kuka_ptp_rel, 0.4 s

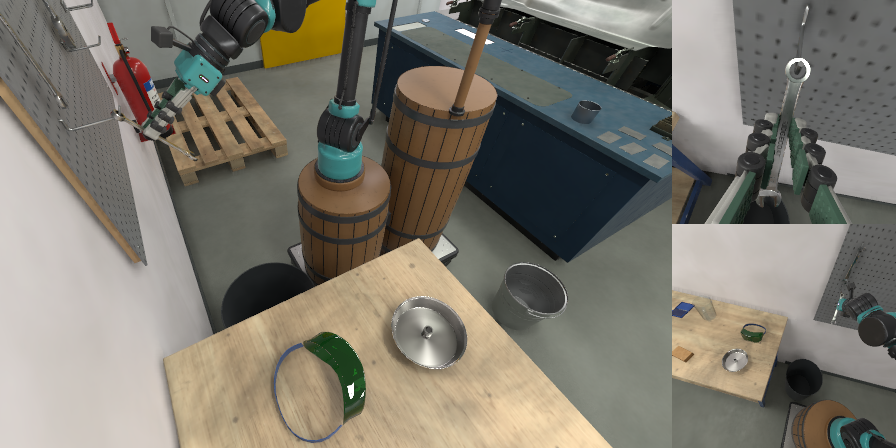R joints -32 -13 89 -33 47 -136, 746 167 321, 79 1 -61, 1 -100 0, 12. Camera 713 804 659, -33 -57 -75, -87 49 2

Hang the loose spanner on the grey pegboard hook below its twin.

PTP_REL {A1 -1.20, A2 -0.96, A3 10.35, A4 -19.05, A5 -8.65, A6 14.99}
GRIP(0.4)
